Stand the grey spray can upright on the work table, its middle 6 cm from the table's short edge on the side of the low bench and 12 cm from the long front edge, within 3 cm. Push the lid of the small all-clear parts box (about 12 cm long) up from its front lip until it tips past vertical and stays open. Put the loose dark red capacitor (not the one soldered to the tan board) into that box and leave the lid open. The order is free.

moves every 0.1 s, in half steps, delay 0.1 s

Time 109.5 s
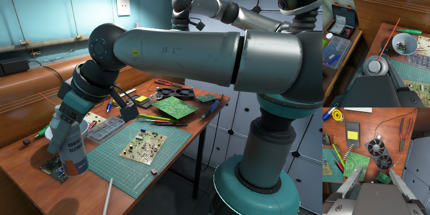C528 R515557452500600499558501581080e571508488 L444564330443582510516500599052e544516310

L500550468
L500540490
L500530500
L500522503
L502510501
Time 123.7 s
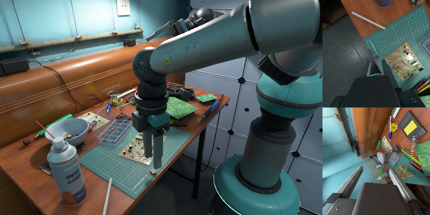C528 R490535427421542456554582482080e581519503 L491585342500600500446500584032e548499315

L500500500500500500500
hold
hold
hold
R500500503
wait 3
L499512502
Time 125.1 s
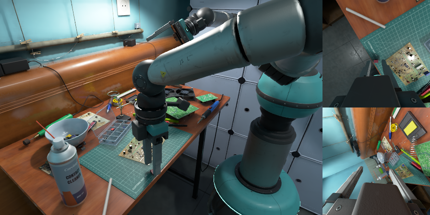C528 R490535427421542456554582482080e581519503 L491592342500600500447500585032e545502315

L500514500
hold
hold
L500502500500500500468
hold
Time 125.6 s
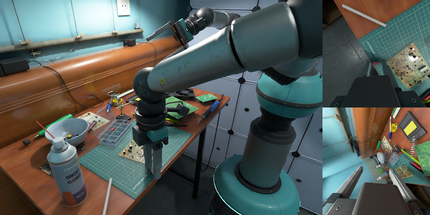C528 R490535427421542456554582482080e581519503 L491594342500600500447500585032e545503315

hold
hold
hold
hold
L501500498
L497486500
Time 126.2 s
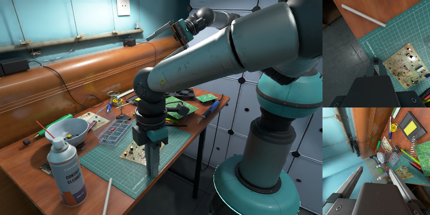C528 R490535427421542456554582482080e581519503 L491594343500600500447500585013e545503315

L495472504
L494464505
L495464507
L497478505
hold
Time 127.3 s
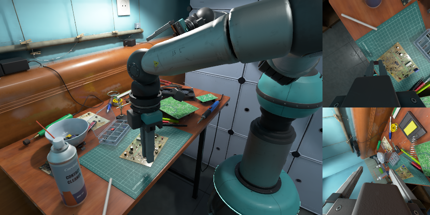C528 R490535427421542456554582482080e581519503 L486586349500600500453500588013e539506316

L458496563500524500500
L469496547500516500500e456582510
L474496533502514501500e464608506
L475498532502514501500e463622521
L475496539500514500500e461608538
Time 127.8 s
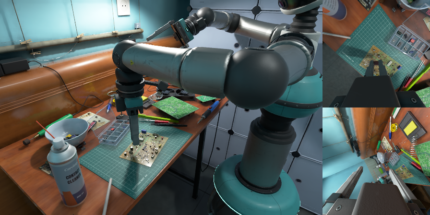C528 R490535427421542456554582482080e581519503 L477585363500600501471499596013e527532320

R500500500498500499500 L464496555498520499500e447596568
L449496576500530500500e433572595
L442500589499532502500e435532599
L443504587499530502500e448502588
L453508570500524503500e462486564
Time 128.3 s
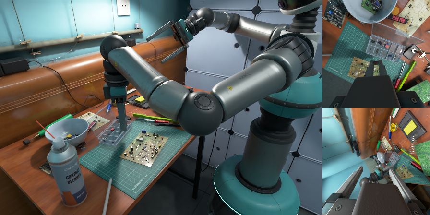C528 R490535427421542456554582481080e581519503 L465584382501600500494500600013e512547343

L467512547500516503500e480488539
L484508523502508501500e489490519
L494504508e497494505
R500500500
hold
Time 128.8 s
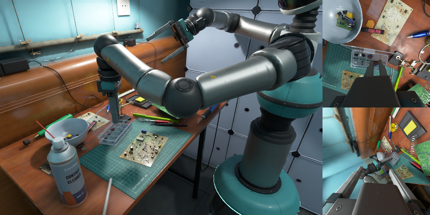C528 R490535427421542456554582481080e581519503 L459585391500600500505500600013e509545349

L500502500
L496508502
L492516504
L494520505
L498518503500500500510
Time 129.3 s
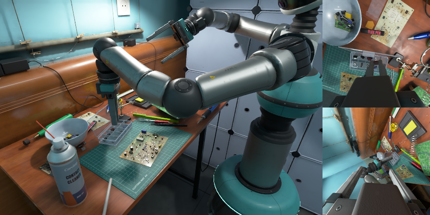C528 R490535427421543456554582481080e581519503 L458588391500600500504500600013e508546350

L500510500500500500508
L500504500
hold
hold
hold
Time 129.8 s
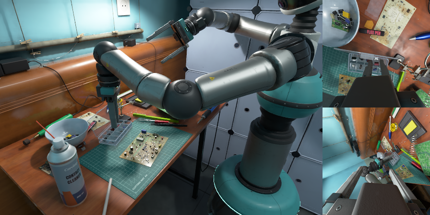C528 R490535427421542456554582481080e581519503 L458590392500600500504500600021e509546350

L500482500
L501460498500500500540
L516436492500500500540e500462483
L530422482500500500540e508442461
L545418471500500500540e515442452
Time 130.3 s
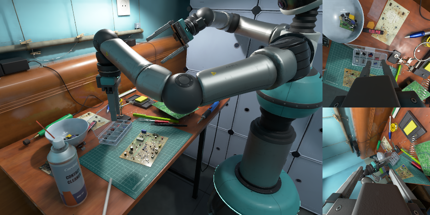C528 R490535427421542456554582481080e581519503 L461577389500600500504500600041e509538346

L551426470500500500539e520452451
L543444474e515466464
L529462484e509482480
L513482492e505494493
L504494498501500498500e503498500
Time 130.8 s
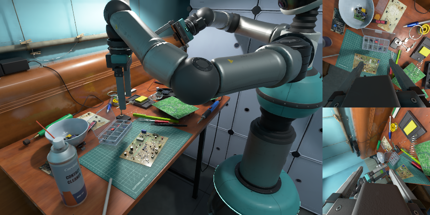C528 R490535427421542456554582481080e581519503 L470563384499600500504500600080e513531338

Le500498500
hold
hold
hold
hold
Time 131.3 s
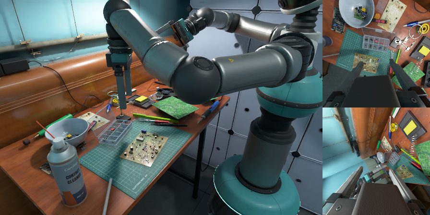C528 R490535427421542456554582481080e581519503 L470563384500600500504500600080e513531337

hold
hold
hold
hold
hold
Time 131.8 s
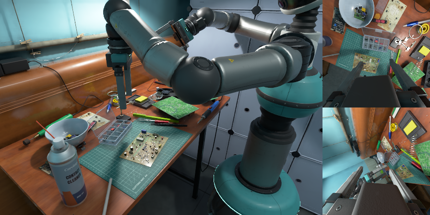C528 R490535427421542456554582481080e581519503 L470563384500600500504500600080e513531338

done
